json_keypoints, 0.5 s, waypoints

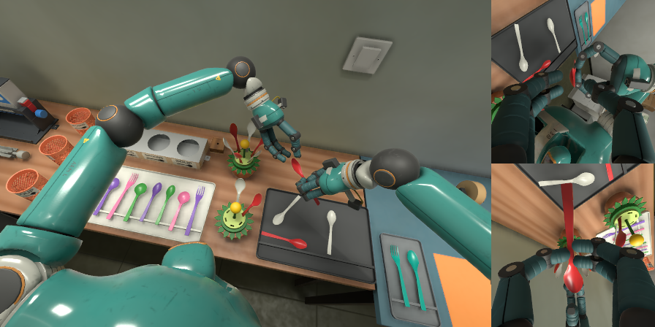R 418 -202 1076, 23 44 -87, -85 52 4, 2, tips 0 -12 130, 12 7 131, -12 7 130. L 463 -142 1128, -40 -69 -60, -26 -55 80, 28, tips 0 24 146, 12 -22 147, -12 -21 147. Base. Camera 105 -93 1588, 54 10 -84, 25 -97 5
{"right": {"points": [390.2, -254.9, 1179.9, 427.7, -207.9, 1075.5, 408.8, -196.3, 1076.3], "thumb": [0.0, -12.4, 130.0], "index": [11.5, 6.7, 130.9], "middle": [-11.5, 6.8, 130.1]}, "left": {"points": [510.2, -59.2, 1200.8, 456.5, -155.4, 1147.5, 469.0, -129.0, 1109.1], "thumb": [0.0, 23.7, 145.9], "index": [11.5, -21.8, 147.0], "middle": [-11.5, -21.4, 147.0]}, "base": [0.0, 0.0, 0.000]}

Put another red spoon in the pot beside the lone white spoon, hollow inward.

{"right": {"points": [390.2, -254.9, 1179.9, 426.8, -207.4, 1075.5, 409.7, -196.9, 1076.2], "thumb": [0.0, -7.3, 126.2], "index": [11.5, 0.9, 127.9], "middle": [-11.5, 4.8, 129.1]}, "left": {"points": [498.7, -80.0, 1182.5, 446.4, -167.8, 1117.9, 449.8, -149.1, 1096.2], "thumb": [0.0, 13.1, 145.8], "index": [11.5, -11.3, 147.0], "middle": [-11.5, -11.0, 147.0]}}
